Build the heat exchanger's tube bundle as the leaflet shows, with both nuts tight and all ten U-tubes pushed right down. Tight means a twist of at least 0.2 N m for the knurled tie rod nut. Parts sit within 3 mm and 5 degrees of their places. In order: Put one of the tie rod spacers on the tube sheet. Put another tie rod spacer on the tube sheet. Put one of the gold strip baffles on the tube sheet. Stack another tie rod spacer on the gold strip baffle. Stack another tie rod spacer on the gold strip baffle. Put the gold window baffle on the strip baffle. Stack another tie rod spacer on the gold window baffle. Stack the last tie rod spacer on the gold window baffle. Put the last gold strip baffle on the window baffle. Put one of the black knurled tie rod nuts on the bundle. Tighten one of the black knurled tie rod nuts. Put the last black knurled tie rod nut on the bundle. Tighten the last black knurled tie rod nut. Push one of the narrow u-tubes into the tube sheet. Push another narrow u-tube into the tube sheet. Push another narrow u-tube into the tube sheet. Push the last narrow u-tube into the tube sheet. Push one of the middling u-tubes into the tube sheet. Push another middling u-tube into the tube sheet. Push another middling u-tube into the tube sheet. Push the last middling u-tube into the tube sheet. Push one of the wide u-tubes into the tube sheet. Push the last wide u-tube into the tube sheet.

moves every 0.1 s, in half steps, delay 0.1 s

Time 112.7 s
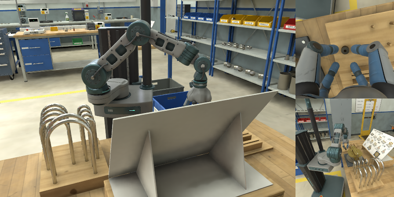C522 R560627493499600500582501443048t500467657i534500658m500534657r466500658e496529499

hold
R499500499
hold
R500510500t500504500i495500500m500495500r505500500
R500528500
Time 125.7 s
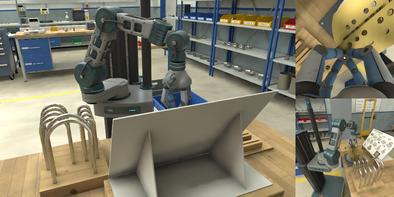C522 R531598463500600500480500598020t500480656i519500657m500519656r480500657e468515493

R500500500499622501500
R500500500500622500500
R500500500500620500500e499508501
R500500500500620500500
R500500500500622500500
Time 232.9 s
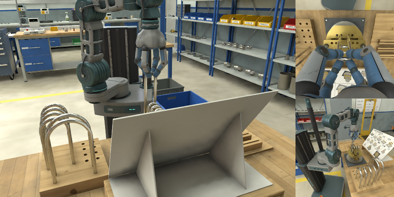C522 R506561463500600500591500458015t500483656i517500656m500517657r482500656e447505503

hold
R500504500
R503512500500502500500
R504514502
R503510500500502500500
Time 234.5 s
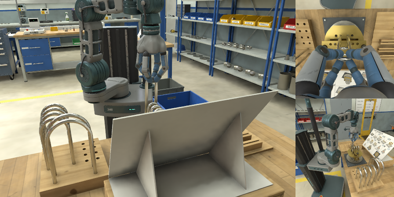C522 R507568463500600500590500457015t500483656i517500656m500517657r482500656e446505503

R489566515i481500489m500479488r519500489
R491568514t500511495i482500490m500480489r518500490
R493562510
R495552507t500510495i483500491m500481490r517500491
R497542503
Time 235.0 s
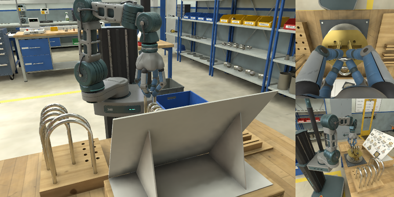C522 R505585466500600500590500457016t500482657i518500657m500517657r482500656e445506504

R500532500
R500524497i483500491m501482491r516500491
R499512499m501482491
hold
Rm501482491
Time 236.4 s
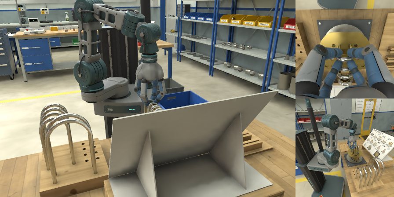C522 R505591466500600500590500457023t500479657i522500657m500521657r478500657e446506503

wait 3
R500474500t500492500i508500500m500510499r492500500
R494448500t500491500m500512499r491500500
R463438496i507500500m500508500r494500501
R427448494
R397464491r499500500
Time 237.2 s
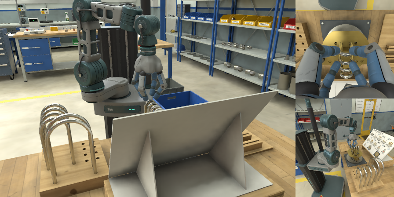C522 R502583465500600500590500457041t500471657i529500657m500531657r471500657e442505505

R383476491m500499500r499500500
R377482491
R376484489501498501500
R376486489
R379486489
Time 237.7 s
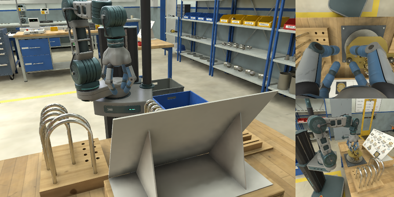C522 R468575463501600500591499458042t500470657i530500657m500530657r470500657e425506522

R377484491
R377486488
R379490481
R381498471
R388508459
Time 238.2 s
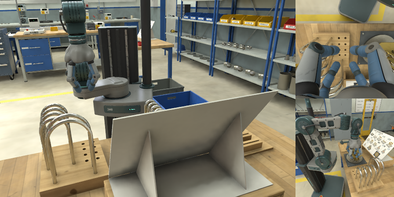C522 R436572459501600500591499458041t500470657i530500657m500530657r470500657e423505529

R400518448
R424520450
R449518460
R474510478
R491504490
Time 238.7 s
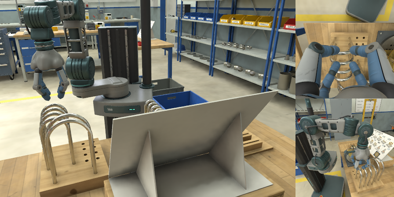C522 R416575449501600501591500458041t500470657i530500657m500530657r470500657e422505520

hold
hold
hold
hold
R503518500t500504500i496500500m500496500r504500500
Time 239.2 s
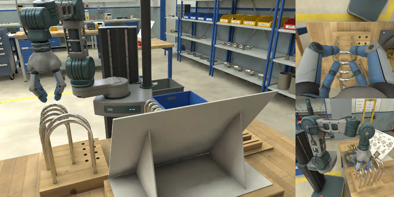C522 R415576447500600500591500458041t500470657i530500657m500530657r470500657e422505519

R504536499
R501544499t500504500i496500500m500496500r504500500
R500538497t500504500i496500500m500496500r504500500
R500524500500498500500t500504500i496500500m500496500r504500500
Rt500504500i496500500m500496500r504500500
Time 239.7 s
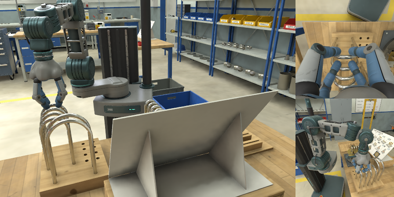C522 R415584447500600500591500458032t500475657i526500657m500526657r474500657e422506518

Rt500504500i496500500m500496500r504500500
Rt500504500i496500500m500496500r504500500
Rt500504500i496500500m500496500r504500500
Rt500499500i496500500m500501500r502500500
Rt500503498i496500498m500495498r505500498
Rt500511495i485500492m500484492r516500492
Rt500518491i476500485m500474485r526500485
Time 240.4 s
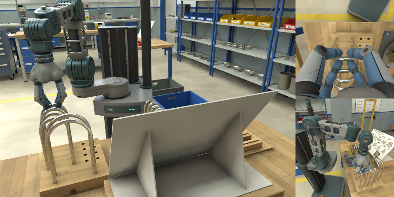C522 R415585447500600500591500459022t500480657i519500658m500521657r479500658e422506518

R500494500t500518490i473500483m500472483r528500483
R500488500
R500486500
hold
hold
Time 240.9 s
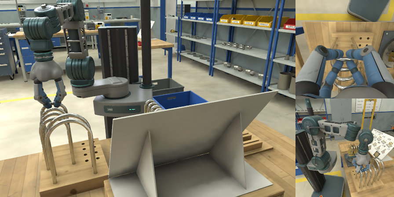C522 R415583447500600500591500459016t500483656i517500656m500518656r482500657e422506518

hold
R500470500
R506440503
R528424518
R554422535
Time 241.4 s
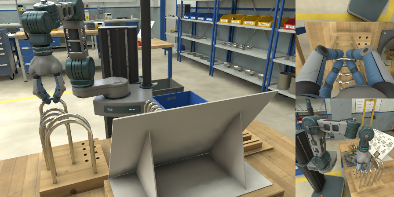C522 R416575448500600500591500458016t500483656i517500656m500518656r482500656e423505521

R577426549500500500500
R592434556e495502545
R604442554e489502529
R608448547e491504508
R618456533
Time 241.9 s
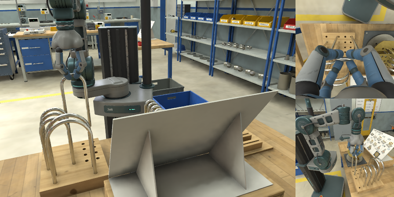C522 R439557461500600499591500458016t500483656i517500656m500518656r482500657e423506530

R625462524
R628464521501500499500
R628468521
R627470519
R627474519
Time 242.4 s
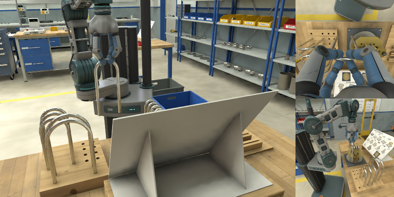C522 R471547467499600499591500458016t500483656i517500656m500518656r482500657e428506518

R624482519
R615490519
R594496517
R570498514
R538500509
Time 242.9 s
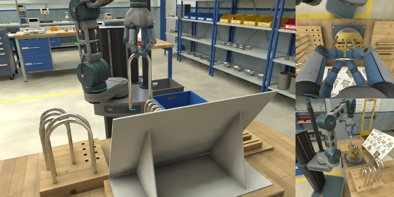C522 R498544472499600500591501458016t500483656i517500656m500518656r482500657e441505507

hold
hold
hold
hold
R510500472t500516492i475500485r527500483
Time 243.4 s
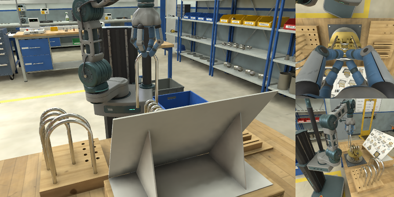C522 R503544473500600500591500458016t500483656i517500656m500518656r482500657e444505505

R521500446
R528500428
R530500421
R529502416
R530504415
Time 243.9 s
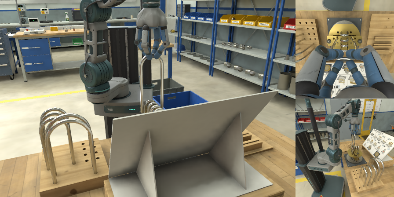C522 R508544457500600501591500458016t500483656i517500656m500518656r482500656e457507496

R529512425
R522522439
R511536465
R503544492
R498530504
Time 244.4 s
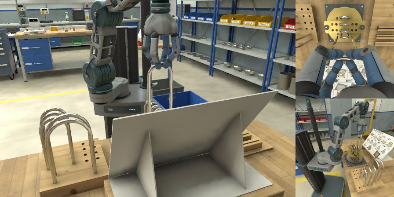C522 R514550442500600501591501458016t500483656i517500656m500518656r482500656e464509489

hold
hold
hold
hold
R498508504
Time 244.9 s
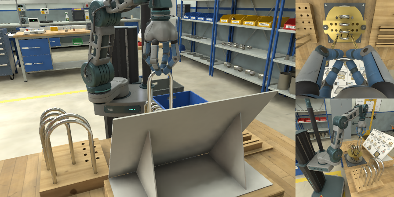C522 R514553442500600500591500458016t500483656i517500656m500518656r482500656e463509489

R498516507
R497516508
R494514508
R497510506
R499506501
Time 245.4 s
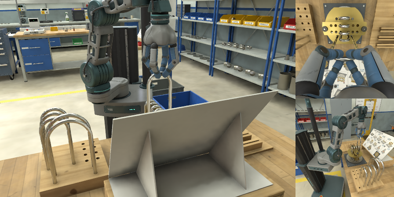C522 R513556444500600500591500458016t500483656i517500656m500518656r482500656e461508491

R500504500
R500506500
R500506500
R500506500
R500506500
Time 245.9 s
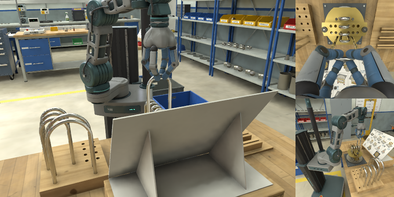C522 R513558444500600500591500458016t500483656i517500656m500518656r482500656e461508491

R499506501m499474484r528500482
hold
R500500500
hold
hold
hold
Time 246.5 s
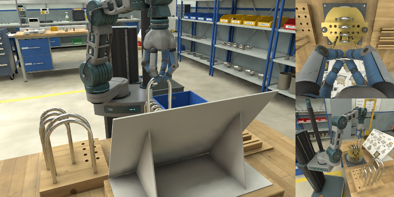C522 R513559444500600500591500458016t500483656i517500656m500518656r482500656e460508491

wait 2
R497516500t500515492i477500486m499475485r526500483
R496534501t500513493i479500488m499478487r524500485
R498554504t500512494i481500490m499480489r522500487
R503566506t500511495i482500491m499481490r521500488
R504570507t500510495i483500491m499482491r520500489
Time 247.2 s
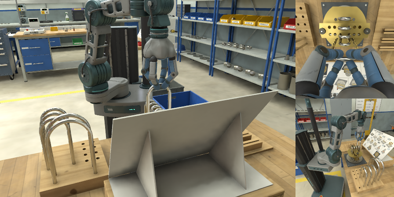C522 R513570445500600500591500458016t500483656i517500656m500518656r482500656e459509492

R503562506m499483491r519500489
R500550503t500510495i484500491m499483491
R499542501i484500492m499483492r518500490
R497532500
R497522497t500509496i485500492m499484492
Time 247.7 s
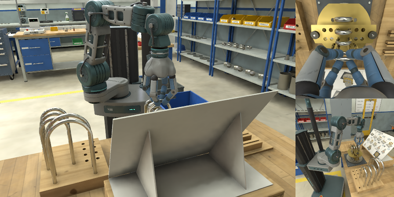C522 R513584445500600500591500458017t500483656i518500656m500518657r482500656e459509492

R497512497m499484492
Rm499484492
Rm499484492
hold
hold
Rt500505498i492500496m500492496r509500495
Rt500501500i499500500m500499500r501500500
Rt500498500i502500500m500502500r498500500
Rt500497500i503500500m500503500r497500500
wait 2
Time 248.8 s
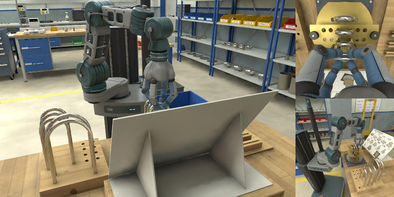C522 R513585445500600500591500458023t500480657i520500657m500521657r479500657e459509491

hold
hold
R500472500t500492500i508500500m500508500r492500500
R493446501t500491500i509500500
R459442503
R419454504
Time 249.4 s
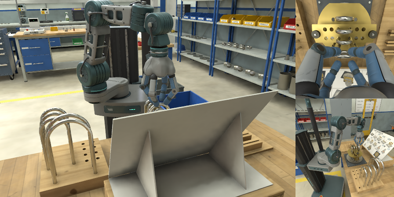C522 R512578445500600500591500458038t500472657i528500657m500528657r472500657e456508494

R389472507i502500501
R376486510
R375492509r499500501
R372492509
R372494509
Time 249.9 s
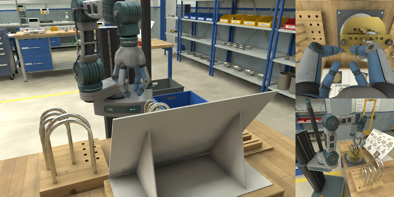C522 R481572447501600500591499458041t500470657i531500658m500530657r470500657e437505507

R374494507
R374492507
R374494507
R374498499e469500526
R376502489
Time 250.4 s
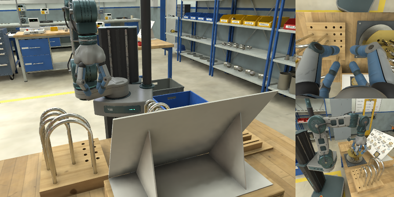C522 R451571449501600500591499458041t500470657i531500658m500530657r469500658e428505517

R384512471
R397520456
R421522453
R446518460
R476510476
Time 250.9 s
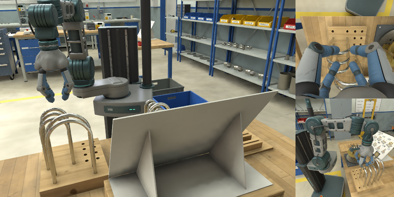C522 R420574440501600501591500458041t500470657i531500658m500530657r469500658e422507511

hold
R503500497
hold
R501500499
hold
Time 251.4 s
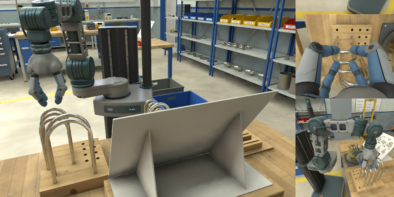C522 R419575438500600500591500458041t500470657i531500658m500530657r469500658e422507510

R500502500t500504501i494500500m500496501r506500500
R500518500
R499536499t500505500i494500499m500496500r506500499
R499544499t500506500i494500500m500494500r506500500
R500540500t500506500i495500500m500494500r506500500
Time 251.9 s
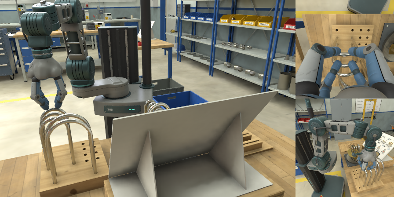C522 R419582438500600500591500458030t500476658i524500657m500525658r476500657e422507509

R500524500t500505500i495500500m500495500r505500500
Rt500506500i495500500m500494500r506500500
Rt500501500i495500500m500494500r501500500
Rt500504498i494500497m500494497r506500497
Rt500512493i483500490m500483490r518500490
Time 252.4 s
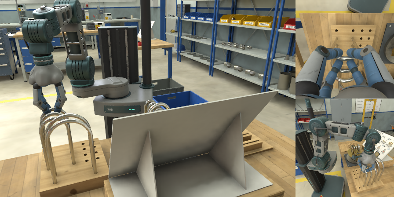C522 R419585438500600500591500458020t500480658i519500658m500520659r480500658e422507509

Rt500519489i474500483m500474483r528500483
Rt500519489i472500482m500472482r529500482
Ri473500483
Ri474500484
R500494500
R500488500
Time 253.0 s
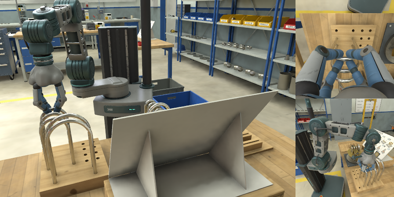C522 R419584438500600500591500458016t500483656i517500656m500518657r482500657e422507509

R500486500
hold
hold
hold
hold
R500470500
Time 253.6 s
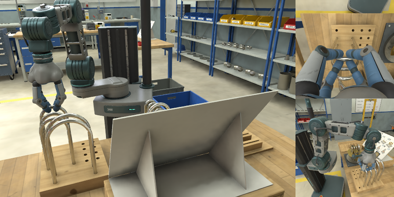C522 R419583438500600500591500458016t500483656i517500656m500518657r482500657e422507509

R506440503
R528424518
R554422535
R576426550
R591434558
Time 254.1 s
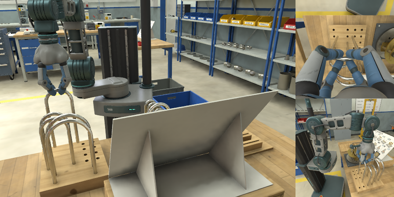C522 R428565444500600499591500458016t500483656i517500656m500518657r482500657e425505517

R601442559503500500500
R605448555
R610454551
R617462547
R620466545
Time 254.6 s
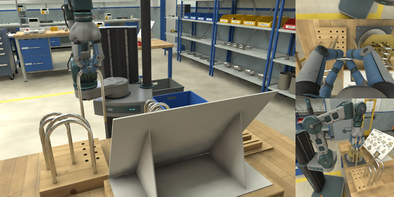C522 R453552457499600499591500458016t500483656i517500656m500518657r482500657e427505522

R620466545
R620468545
R620472542
R617482536
R611490529
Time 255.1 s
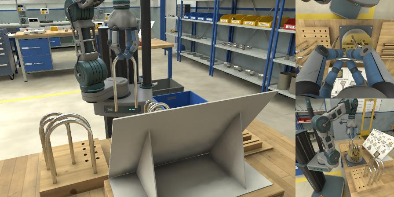C522 R487544470499600500591501458016t500483656i517500656m500518657r482500657e435506511

R593496521
R570500514t500517491m499473483
R539500507
hold
hold
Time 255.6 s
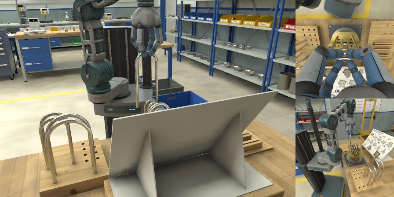C522 R502543473499600500591501458016t500483656i517500656m500518657r482500657e444505505

hold
R500500500
hold
R500500500
hold
R500500500
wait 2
R508500473
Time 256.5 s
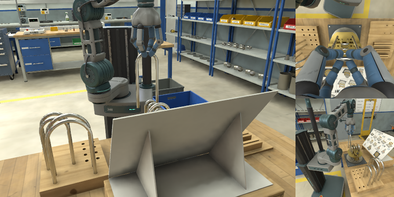C522 R502544473500600500591500458016t500483656i517500656m500518657r482500657e444505506

R516502444
R524504423
R529502419e552510453
R527502426
R521504440
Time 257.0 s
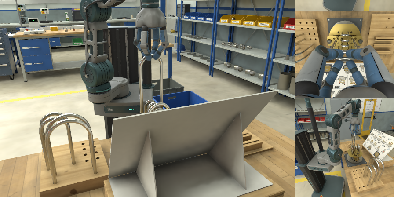C522 R508544457500600501591501458016t500483656i517500656m500518657r482500657e456507496

R513502467
R505500487
hold
Rt500516491i474499483m499473483r528499482
Ri474499483m499473483r528499482
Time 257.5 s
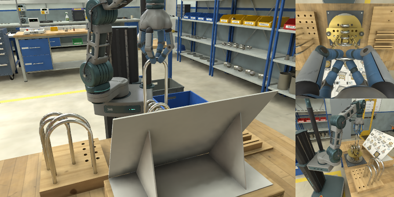C522 R510545450500600501591500458016t500483656i517500656m500518657r482500657e459508493

R500502503i474499483m499473483r528499482
R500506503i474499484m499473483r528499482
R501510501i474499484m499473483r528499482
R500508500i474499484m499473483r528499482
R500506500i474499484m499473483r528499482
